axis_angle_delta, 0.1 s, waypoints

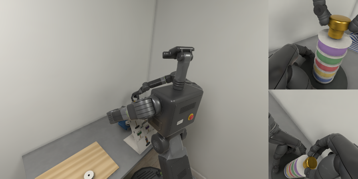R 549 -97 160, 0 0 -100, 84 54 0, 26, tips 15 25 125, 24 65 126, 7 67 126, -10 40 66, -21 39 60. L 554 -74 28, -4 -67 -74, -99 14 -7, 88, tips 16 4 124, 23 -99 126, 7 -99 125, -10 -40 66, -22 -39 59. Base. Camera -401 576 828, 75 -52 -41, -54 -84 6

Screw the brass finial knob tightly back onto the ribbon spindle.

right position: 0.1 0.0 -0.1; rotation: 0.00 0.00 -1.00 12.5; gripper: 1.1; thumb: 0.1 1.4 -0.5; index: -0.1 -0.2 -0.2; middle: -0.1 -0.4 -0.4; ring: 0.0 0.0 -0.3; little: 0.1 0.0 -0.3
left position: 0.0 0.1 -0.4; rotation: 0.06 -0.72 -0.69 0.6; gripper: 8.5; thumb: -0.5 -0.3 0.1; index: 0.1 0.0 0.0; middle: 0.0 0.1 0.1; ring: 0.0 0.0 0.0; little: 0.1 -0.1 -0.1
base: 0.0 0.0 0.0
